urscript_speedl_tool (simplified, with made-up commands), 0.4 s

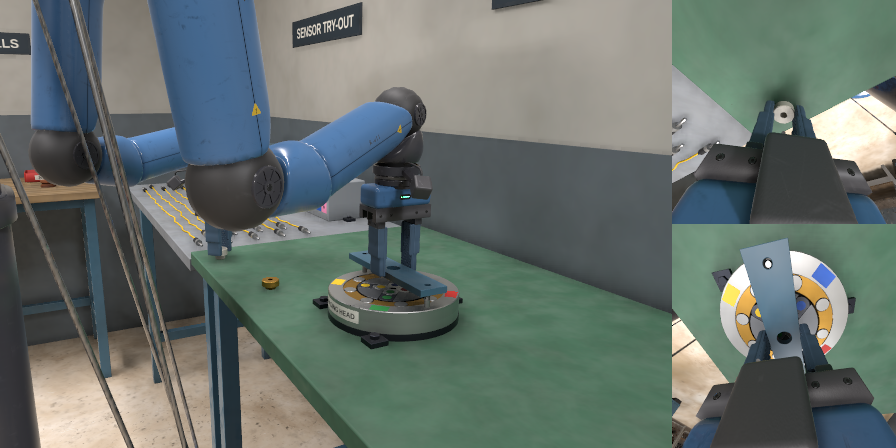R 87 249 803, 0 100 0, 89 1 45, 44. L -238 304 1097, 0 100 0, -31 0 -95, 29. Base. Camera 1188, 0 23 97, 100 0 0

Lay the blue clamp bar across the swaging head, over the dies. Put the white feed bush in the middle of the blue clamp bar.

right: speedl(in_tool([0.000, 0.000, 0.047, 0.00, 0.00, 0.00]), a=5)
right: rq_move(163)
left: speedl(in_tool([0.000, 0.000, 0.000, 0.00, 0.00, 0.00]), a=5)
left: rq_move(254)
set_base([0.000, 0.000, 0.000])
